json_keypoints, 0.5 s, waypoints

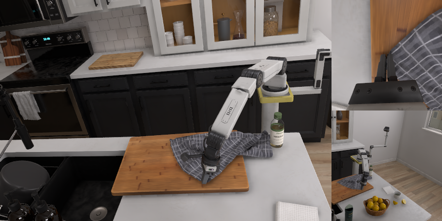R 698 -346 35, 8 -30 -95, -96 -27 0, 3. Camera 1486 -233 819, -84 -23 -49, -17 97 -16
{"arm": {"points": [687.8, -310.1, 149.3, 708.4, -343.1, 35.2, 686.7, -349.1, 35.3]}}

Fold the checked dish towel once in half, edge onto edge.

{"arm": {"points": [686.9, -310.5, 149.2, 706.0, -343.5, 35.0, 686.7, -348.7, 35.0]}}
